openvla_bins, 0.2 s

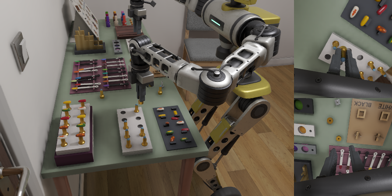R -51 -352 1295, -2 82 57, 49 51 -71, 27. L -23 -4 946, 0 82 57, 49 50 -71, 11. Base. Camera 636, 1 -82 -57

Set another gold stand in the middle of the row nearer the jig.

128 128 128 128 128 128 63 127 152 103 128 128 128 0 128 128 128
